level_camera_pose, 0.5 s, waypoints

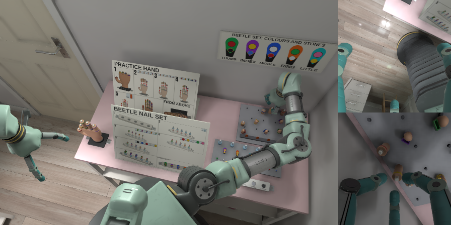R 414 1075 624, 4 99 15, -96 7 -26, 30, tips 0 -23 147, 20 11 147, -20 11 147. L -477 752 290, 0 100 0, 78 0 63, 142, tips 0 82 147, 71 -41 147, -71 -41 147. Base. Camera 1149, -7 87 49, 100 8 0
R604769406504599515404507474030t500500500i500500500m500500500 L381688323500600500578500563142t500500500i500500500m500500500 B500500500

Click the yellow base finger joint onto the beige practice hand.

R603775406504599515404508474030i499500500m501500499 L381688322500600500578500563142
